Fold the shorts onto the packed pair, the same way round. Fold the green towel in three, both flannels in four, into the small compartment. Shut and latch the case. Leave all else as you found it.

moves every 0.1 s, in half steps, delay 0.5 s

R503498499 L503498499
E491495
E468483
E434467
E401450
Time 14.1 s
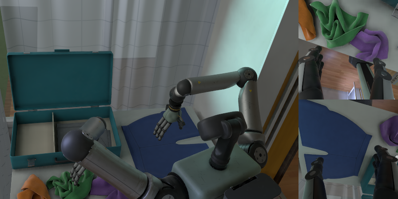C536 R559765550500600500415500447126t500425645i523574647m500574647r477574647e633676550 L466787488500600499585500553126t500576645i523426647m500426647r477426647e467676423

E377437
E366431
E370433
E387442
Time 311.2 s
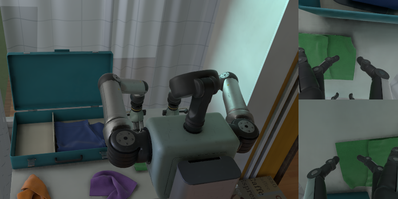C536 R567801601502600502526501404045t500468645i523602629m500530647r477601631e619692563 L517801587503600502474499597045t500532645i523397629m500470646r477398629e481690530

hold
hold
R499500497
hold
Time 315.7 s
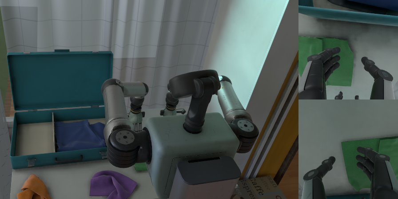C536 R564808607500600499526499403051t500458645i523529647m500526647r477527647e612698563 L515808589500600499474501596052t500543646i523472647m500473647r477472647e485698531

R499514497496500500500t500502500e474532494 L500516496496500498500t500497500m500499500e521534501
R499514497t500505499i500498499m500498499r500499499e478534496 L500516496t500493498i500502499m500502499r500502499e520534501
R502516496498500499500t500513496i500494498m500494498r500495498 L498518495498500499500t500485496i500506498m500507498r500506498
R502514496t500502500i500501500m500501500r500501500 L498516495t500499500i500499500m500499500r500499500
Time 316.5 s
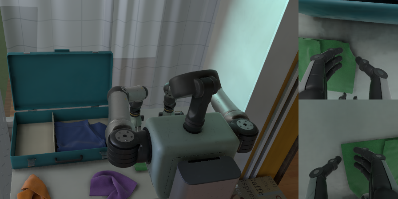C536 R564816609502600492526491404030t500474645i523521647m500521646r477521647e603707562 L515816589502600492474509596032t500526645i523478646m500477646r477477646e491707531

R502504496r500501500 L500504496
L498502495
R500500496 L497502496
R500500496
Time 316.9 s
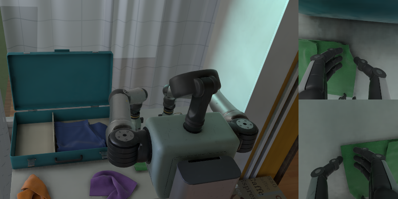C536 R564819609502600491526491404027t500477644i523522647m500522646r477521646e601710561 L515819589503600491474509596029t500524644i523478646m500477646r477477646e493710531

hold
L500498496
R500498496
hold
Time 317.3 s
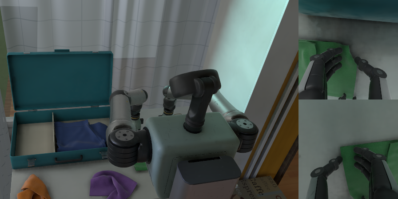C536 R564820608502600491526491404028t500476645i523522647m500522646r477522646e601711561 L515821589503600491474509596031t500525644i523477647m500477646r477477646e494711531

hold
R500502496 L498504495
R501508494 L498508495
R502510492 L500510496
R502508492 L500510496e515526496
R503508493 L500506496
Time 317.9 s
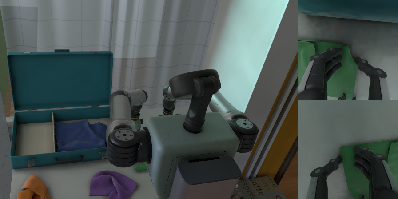C536 R564821608502600491526491404028t500476645i523522647m500522646r477523646e601711561 L515821589503600491474509596031t500525644i523477647m500477646r477477646e494712531

hold
hold
Rt500499501 L500502496t500500501
R502506492t500498501
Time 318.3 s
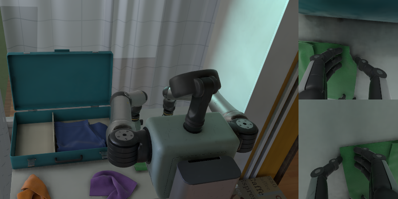C536 R564822608502600492526491404028t500477645i523522647m500522646r477523646e601712561 L515823589503600491474509596031t500525644i523477647m500477646r477477646e495713531

R502504492 Li500499500
L498504495t500501501
R503504495t500498501
L499502493
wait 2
R503502495 Lt500502500
hold
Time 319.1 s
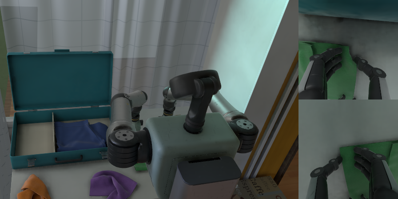C536 R564822608502600492526492404028t500476645i523522647m500522646r477523646e601712561 L515823589502600492474508596030t500524645i523476647m500477646r477477646e495715531

Rt500501500i500499500r500499500 Lt500499500
R503504495t500506498i500496499m500497499r500497499 Lt500495499i500502500m500502500r500502500
Rt500510497i500494498m500495499r500495499 Lt500490498i500505499m500504499r500504499
Rt500511496i500494498m500494498r500494498 Lt500487496i500507498m500506498r500506498
R501500494t500514495i500492498m500492498r500493498 Lt500487495i500507498m500507498r500507498
R500500496t500510497r500494499 L500500496t500490497i500506499m500506499r500506499
Rt500504500i500496500m500497500r500497500 L500502496t500497499i500503500m500503500r500503500
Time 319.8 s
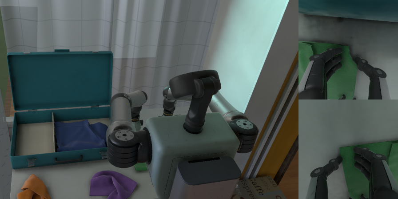C536 R564822608502600492526492404028t500476645i523522647m500522646r477522646e601712561 L515823589502600492474508596030t500524645i523476646m500477646r477477646e495715531

R502502496t500499502i500499501 Lt500501502i500501501m500501501r500501501
Rt500497502i500501501m500498500r500500501 Lt500504502
Rt500497502m500499501 Lt500504502i500499501m500500501r500499501
R502504496t500497502r500501501 L499504497t500503502
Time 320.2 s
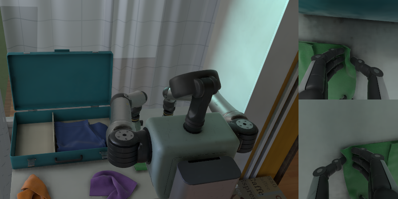C536 R564823608502600491526491404013t500486641i523516645m500517645r477517645e601713561 L515824588503600491474509596015t500514642i523482645m500482645r477482645e495715530

Rt500497502i500502501 Lt500503502i500499501m500499501
Rr500501501 L500502496i500499501
Rt500497501 Lt500502501
R502504496 Lt500502501r500499501
Rt500495502i500503501m500501501r500502501 Lt500504501i500498501m500498501r500498501
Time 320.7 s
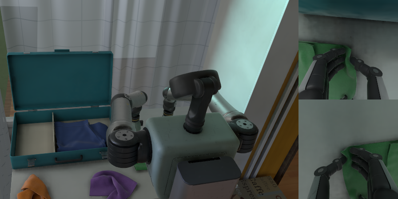C536 R564823608502600491526491404011t500487643i523513645m500516646r477514645e600713561 L515824588503600491474509596012t500513642i523484645m500484646r477484646e496715530

Rt500494502i500504501m500502501r500504501 Lt500506501i500497501m500497501r500497501
Rt500494502i500505501m500503501
R502504496t500493502r500504501 Lt500506501i500497501
Rt500492502i500504501m500503500r500503501 L500502496t500506501i500497501m500497500r500498500
R502502496t500493502i500502501m500502500r500502501 Lt500503501i500499501m500499500r500500501
Ri500501501r500501501 Li500499501
